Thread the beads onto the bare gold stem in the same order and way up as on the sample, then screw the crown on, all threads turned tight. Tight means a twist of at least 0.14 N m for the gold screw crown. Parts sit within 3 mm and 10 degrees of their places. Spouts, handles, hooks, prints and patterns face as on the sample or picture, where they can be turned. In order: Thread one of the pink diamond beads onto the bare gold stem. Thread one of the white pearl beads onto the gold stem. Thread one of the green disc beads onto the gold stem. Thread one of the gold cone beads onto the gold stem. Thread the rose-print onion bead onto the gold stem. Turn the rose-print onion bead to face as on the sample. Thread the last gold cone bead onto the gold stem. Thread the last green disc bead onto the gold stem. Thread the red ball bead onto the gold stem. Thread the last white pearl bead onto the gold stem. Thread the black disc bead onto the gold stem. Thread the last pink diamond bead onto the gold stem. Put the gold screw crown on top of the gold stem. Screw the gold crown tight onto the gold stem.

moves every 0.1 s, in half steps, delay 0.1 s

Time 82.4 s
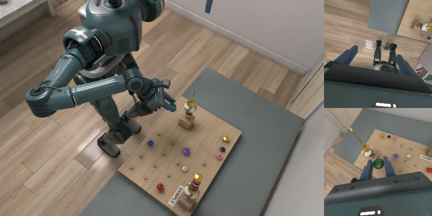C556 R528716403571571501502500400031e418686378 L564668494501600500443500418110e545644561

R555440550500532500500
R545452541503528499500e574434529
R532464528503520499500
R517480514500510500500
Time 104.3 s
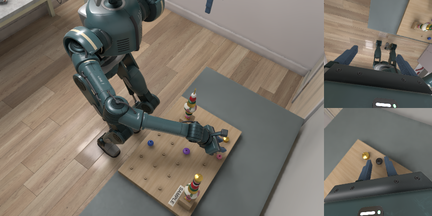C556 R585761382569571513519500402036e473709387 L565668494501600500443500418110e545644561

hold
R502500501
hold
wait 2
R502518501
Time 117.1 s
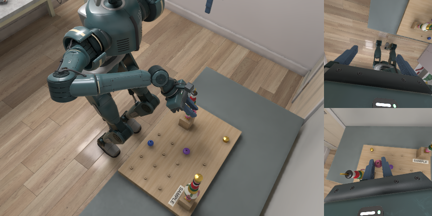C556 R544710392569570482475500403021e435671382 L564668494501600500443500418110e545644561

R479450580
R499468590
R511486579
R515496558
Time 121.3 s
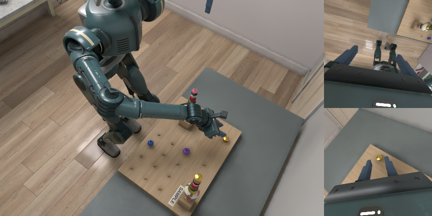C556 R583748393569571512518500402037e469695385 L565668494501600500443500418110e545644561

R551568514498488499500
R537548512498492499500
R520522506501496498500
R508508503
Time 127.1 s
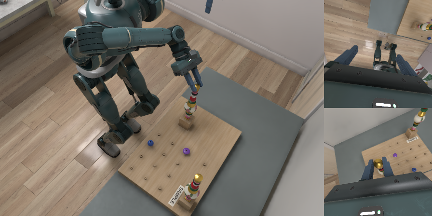C556 R548704413549571449428500431025e457646407 L565668494501600500443500418110e545644561

hold
R500500500
hold
hold
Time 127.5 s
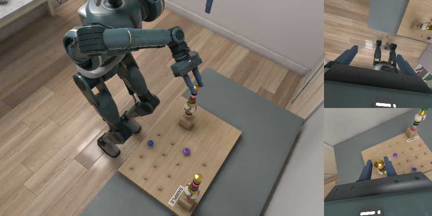C556 R548705413549571449428500431034e457646407 L565668494501600500443500418110e545644561

R500500500507492507500
R499502502516484515500e491512480
R500504500520482520500
R499504502518480524500
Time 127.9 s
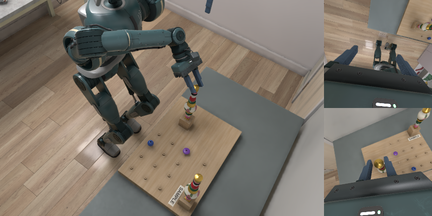C556 R548705413547576456432500427034e456648405 L565668494501600500443500418110e545644561

R499504502518480524500
R499502502518480524500
R499502502517480525500
R499502502517480525500
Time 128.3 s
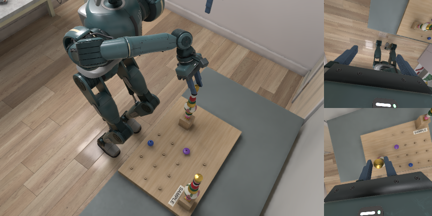C556 R548706413537589474444500417034e458652400 L565668494501600500443500418110e545644561

R498502503514480526500
R498502503513480528500
R498502503513480528500
R497502501511478527500
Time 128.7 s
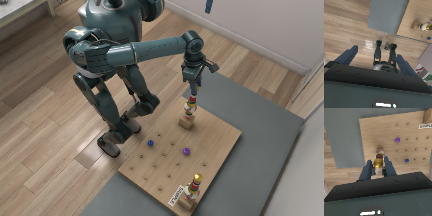C556 R547706414521597490457500410034e464657399 L564668494501600500443500418110e545644561

R497502501510480525500
R497502501508476524500
R499500502503446514500
R500500500499412504500
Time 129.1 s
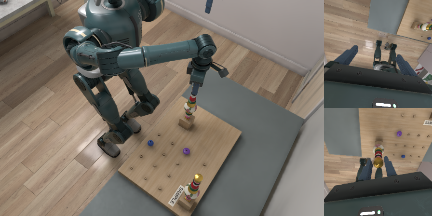C556 R547706414502600500473500404034e472661402 L565668494501600500443500418110e545644561

R498500499500396500500e503512495
R500500500501392498500
R500500500499390497500
R499502497498392499500
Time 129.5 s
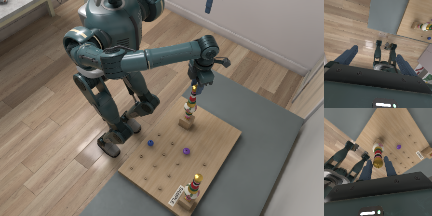C556 R547706414500600500544500410034e474664401 L565668494501600500443500418110e545644561

R500500500500392500500
R500500500500400500500
R500500500500438500500
R500500500500478500500
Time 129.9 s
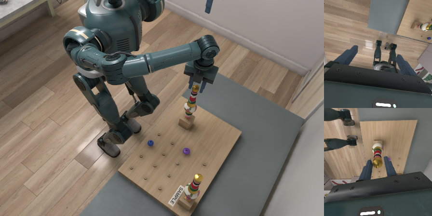C556 R547706414500600500595500469034e475668399 L565668494501600500443500418110e545644561

hold
R500500500500500500466
hold
hold
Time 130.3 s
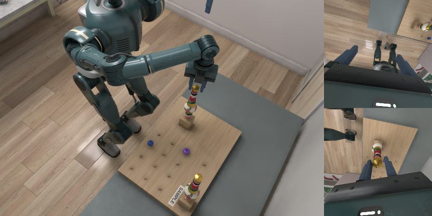C556 R547706414500600500598500479031e475669399 L565668494501600500443500418110e545644561

hold
hold
hold
R500500500500544500500e497488505
R500500500500586500500
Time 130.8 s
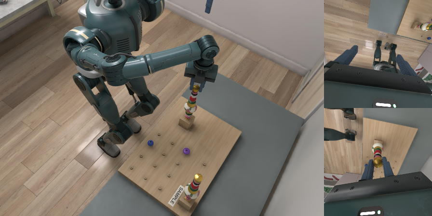C556 R547706414500600500598500479025e475669399 L565668494501600500443500418110e545644561

R502500501500600500500
R502500501500602500500
R500500500500604500500e496482509
R500500500502602501500
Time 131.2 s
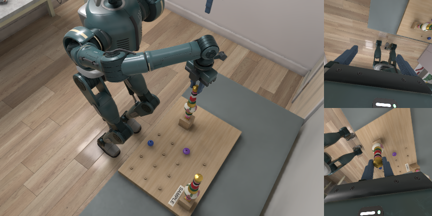C556 R547706414500600500560500420025e474665400 L565668494501600500443500418110e545644561

R500500500502602501500
R499500502500602500500
R501500503500602500500
R502500501502602501500e496480514
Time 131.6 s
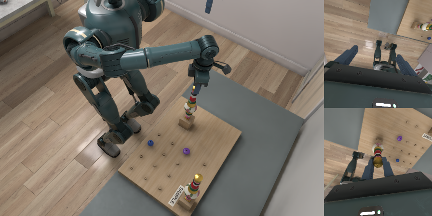C556 R547706414500600499487499401025e473662402 L565668494501600500443500418110e545644561

R500500500503602499500
R499500502503604499500
R501500503503602499500
R502500501503602499500
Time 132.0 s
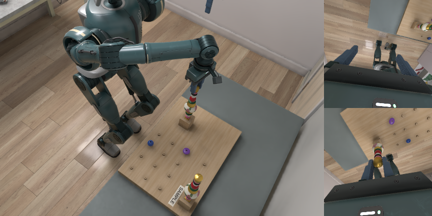C556 R546706414500600499421499438025e472658405 L564668494501600500443500418110e545644561

R502500501503602499500
R502500501501602498500e497480519
R502500501501602498500e497486512
R502500501501604498500
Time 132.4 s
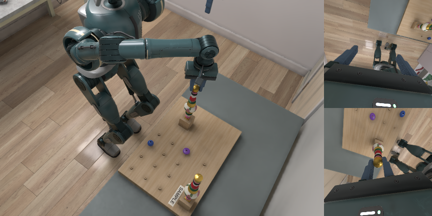C556 R546707414499600499401499511025e472654409 L564668494501600500443500418110e545644561

R502500501501604498500
R502500501501602498500
R502500501501602498500
R503500499501594498500
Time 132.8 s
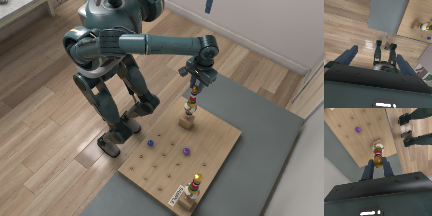C556 R546707414499600500437500578025e472651412 L564668494501600500443500418110e545644561

R503500499501558498500
R502500501501522498500
hold
hold
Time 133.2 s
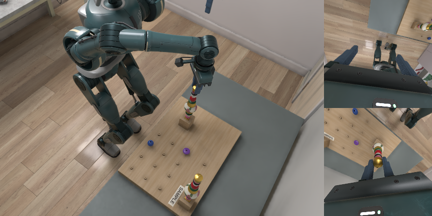C556 R546707414499600500478500598025e472650414 L565668494501600500443500418110e545644561

R502500501499498497510
R503500499501498498508
R501500498501500498500
hold
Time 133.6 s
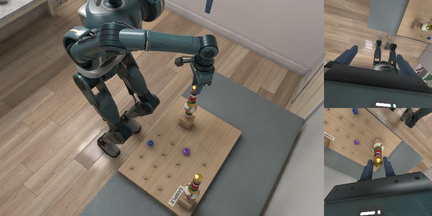C556 R547706414500600500478500598033e472650414 L564668494501600500443500418110e545644561

R500500500500492500500
R500500500500454500500
R500500500500414500500
R500500500501396498500
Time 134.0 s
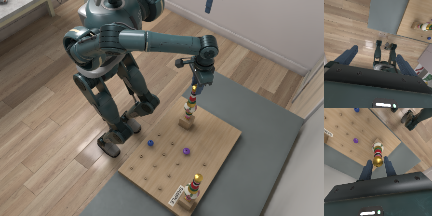C556 R547707414500600500464500593033e472650413 L565668494501600500443500418110e545644561

R500500500501394498500
R500500500498394499500
R500500500498394499500
R500500500500392500500
